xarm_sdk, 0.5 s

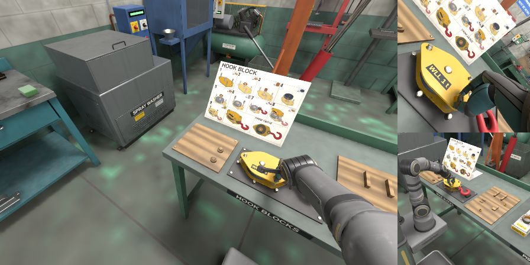R 427 138 61, -1 1 -100, 100 4 -1, 5, tips 13 27 104, 13 52 105, 6 38 53. Base. Camera 9 203 589, 61 38 -70, 53 -85 0
arm.set_servo_cartesian([427.0, 138.0, 61.4, -179.3, -0.3, 92.1])
arm.set_gripper_position(53)
arm.move_thumb(12.8, 27.1, 103.9)
arm.move_index(12.9, 51.7, 105.5)
arm.move_middle(5.7, 37.6, 53.4)
base.move(0.0, 0.0, 0.0)

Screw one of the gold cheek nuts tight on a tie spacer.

arm.set_servo_cartesian([426.9, 137.3, 61.9, -179.9, 0.0, 49.6])
arm.set_gripper_position(0)
arm.move_thumb(17.1, 58.2, 87.6)
arm.move_index(20.6, 17.8, 85.6)
arm.move_middle(5.7, 37.7, 53.3)
base.move(0.0, -0.1, 0.0)
